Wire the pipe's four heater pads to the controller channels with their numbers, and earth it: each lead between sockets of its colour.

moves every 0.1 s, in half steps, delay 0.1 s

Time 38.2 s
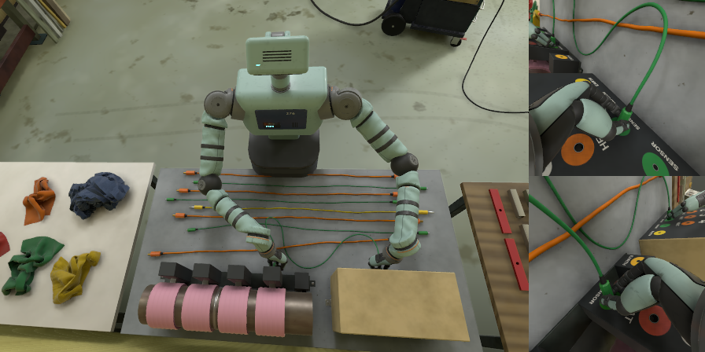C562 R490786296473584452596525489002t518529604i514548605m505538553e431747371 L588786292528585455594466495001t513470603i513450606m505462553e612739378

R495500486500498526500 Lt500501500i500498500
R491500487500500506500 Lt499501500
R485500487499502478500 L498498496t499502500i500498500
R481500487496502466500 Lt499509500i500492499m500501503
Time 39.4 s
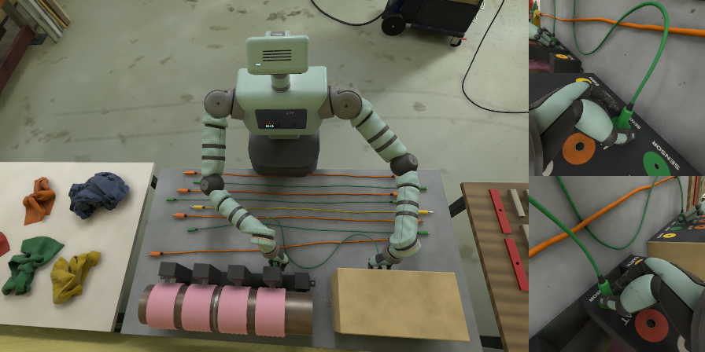C562 R491786296467581452594534493002t519528604i515548604m505538553e434744369 L588786292528585454594466495021t513484605i513437605m505463562e611739378

R488500499
hold
hold
R492500497
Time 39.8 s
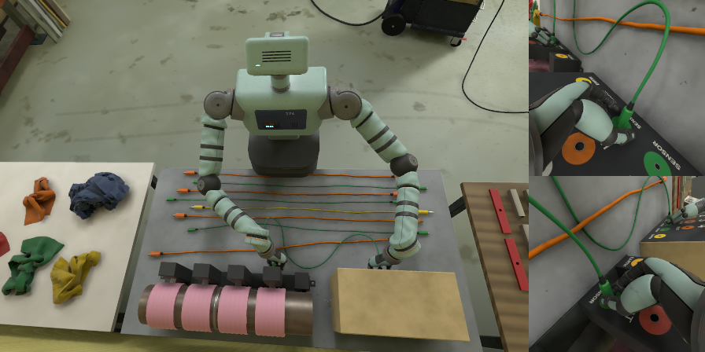C562 R490786296475583451597525492002t518528604i514548605m505538553e430746371 L588786291528585455594466495021t513484605i513437605m505463562e612739378

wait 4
L496498500
hold
hold
hold
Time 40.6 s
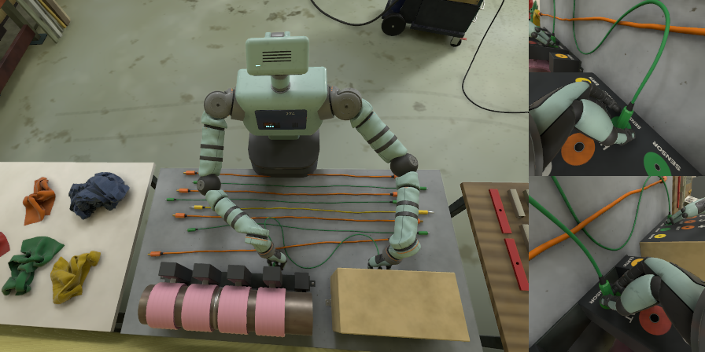C562 R490786296474583451597525492002t518528604i514548605m505538553e430746371 L587786291528585455594466495021t513484605i513437605m505463562e612739378

R492500499t499515495i502486494
R492500501t501500500i500499500
Rt500499500i500501500
Rt500498500i500501500
Rt500498500i500501500
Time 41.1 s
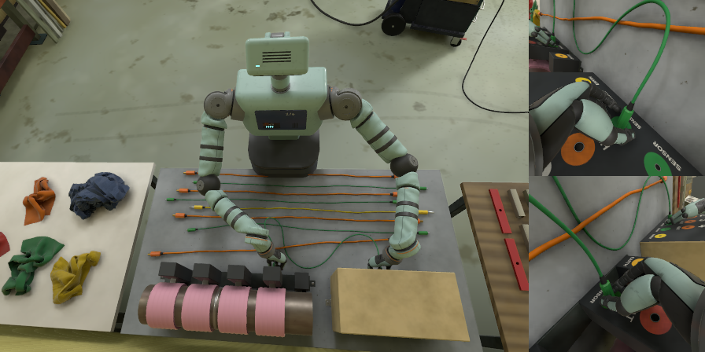C562 R490786296474583451596525492005t518527604i514551605m505538553e430747371 L587786291528585455594466495021t513484605i513437605m505463562e612739378

Rt500497500i500501500
Rt498492500i500508500m500499503
Rt497488500i500515499m500500504
Rt496490500i499517499m500499506
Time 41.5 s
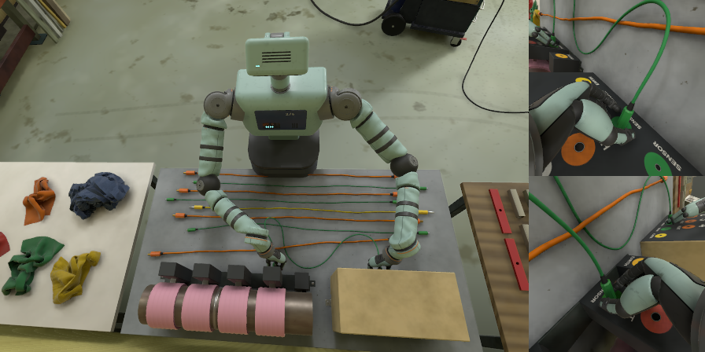C562 R490786296474583451596525492011t517522604i514554605m505538554e430747371 L587786291528585455594466495021t513484605i513437605m505463562e612739378

Ri499515499m500500505
Ri498511500m500499504
Rt498501500i498501501m500499504
Rt499502500i499496501 L498496504
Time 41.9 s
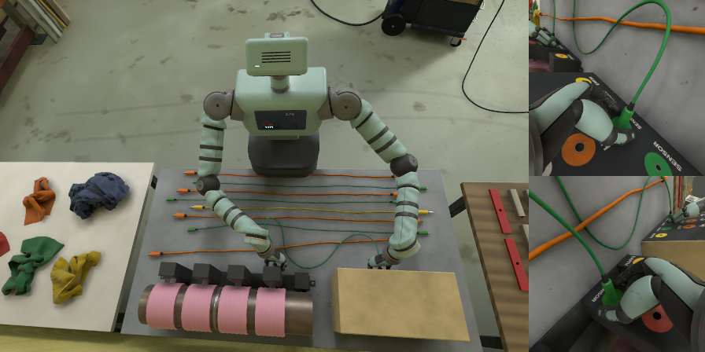C562 R489786296474583451596525492026t514515604i514569604m505537560e430747371 L587786291528585455594466495021t513484605i513437605m505463562e612739378

R498496502i499495501 L498496506
R496488506 L500492506
R493480511t500499500i500498500 L501484508
R485472521500502500500t501511498i501490498m500500499 L503478516500498500500
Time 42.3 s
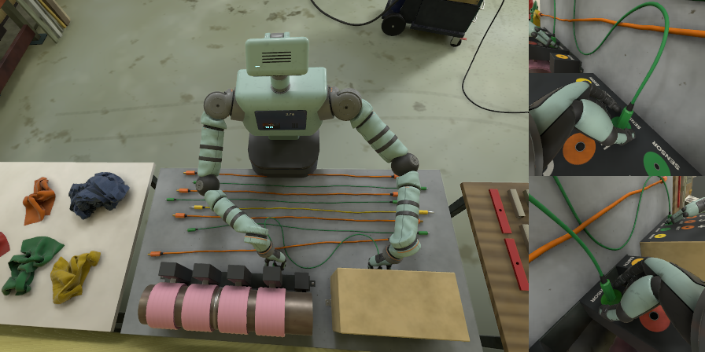C562 R489785297474583451596525492021t513516604i513565606m505536563e429747371 L588785292528585455594466495021t513484605i513437605m505463562e612739379

R476466530500506498500t501522495i502479495m500500497 L507476522496494502500
R466468532498516498500t500503500i500497500m500501500 L514476527492484503500
R456472533496524498500t499492501i499506501m500500501e461510523 L520476529488476505500
R448474536496528496500e458514527 L524478530484472507500
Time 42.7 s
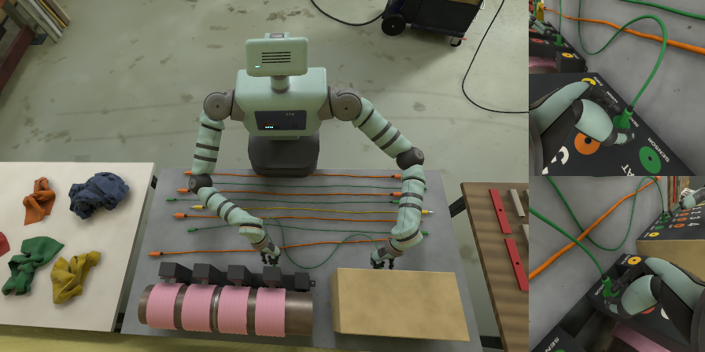C562 R483779303471583452596524483004t513528603i514553604m505537561e422747374 L590781296531583454594467505021t513484605i513437605m505463562e618737384

R440476536498530496500 L528480534482470507500e534504556
R434482537498532496500 L532482534482470507500
R432484537496532496500 L534484532485468509500
R432488537496532496500 L536488534487468509500
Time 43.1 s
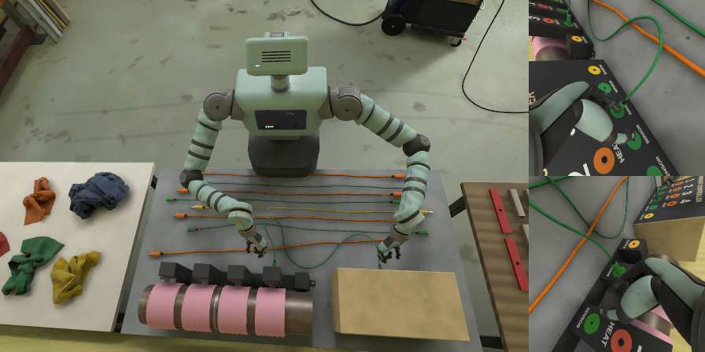C562 R470774311463583458590520461020t512517604i513562605m505536562e412749380 L598777303537579451592475530021t513484605i513437605m505463562e626737396

R430488535496534496500 L538490533487468509500
R430492535496534496500 L540492531487466509500
R428494533496534496500 L540492531487466511500
R426496533496534496500 L542494531489466511500
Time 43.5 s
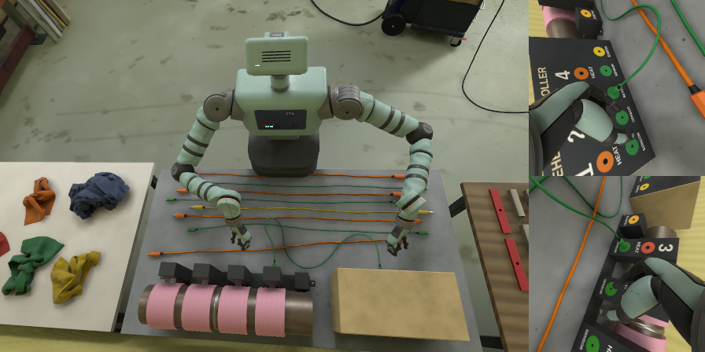C562 R455773319456583465578515439020t512516604i513562605m505536563e401750390 L607776310543577454582486555021t513484605i513437605m505463562e631736409

R426498535496534496500 L542496531493466511500e503518544
R424500533496534496500 L542498531493466511500
R422502533496536496500e471508550 L544502531495466510500
R422504533496536496500 L546504529497466508500
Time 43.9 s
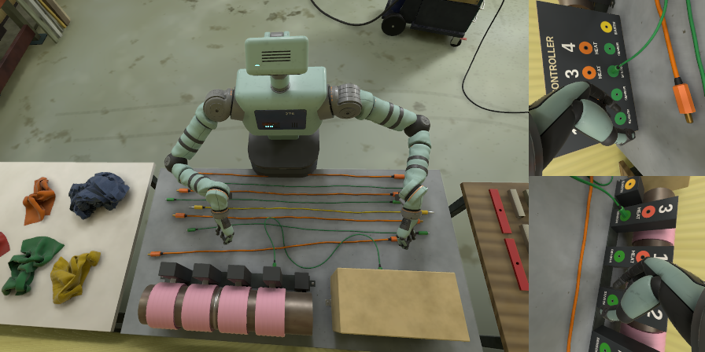C562 R438773326451583474559510420020t512516604i513562605m505536563e392751400 L617776317548579461566497575021t513484605i513437605m505463562e633739419

R424508533496536496500 L546506529499464508500
R424512531496536496500 L544506529499464510500
R422514531496536496500 L544510527501464508500
R424518531496536496500 L542516525503464508500
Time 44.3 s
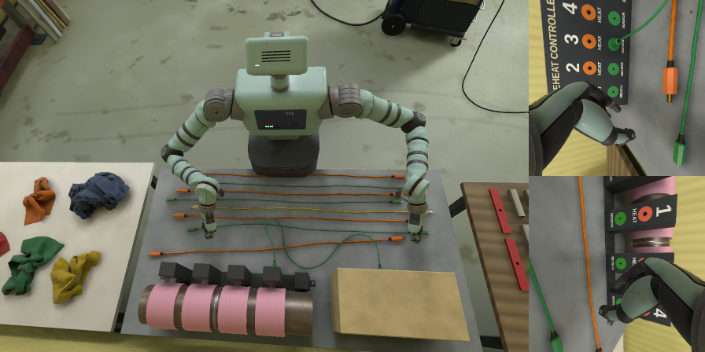C562 R421775333449585485535505407020t512516604i513562605m505536563e386752412 L627778324550582473544503590021t513484605i513437605m505463562e632743426

R428524531496536496500 L540520525505464508500
R434532529496534496500 L538526522504466506500
R443538524496532498500 L529530516504468504500
R459542517496528498500 L519530511504472504500
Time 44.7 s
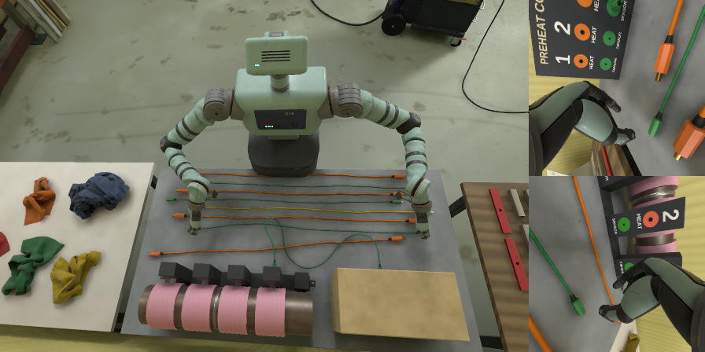C562 R405782340449586496509501400020t512516604i513562605m505536563e383753424 L636784329550586489518502598021t513484605i513437605m505463562e630747428

R477540510498522498500 L510526505502478502500
R490524505 L502514502502488500500
hold
R500498502500500500500
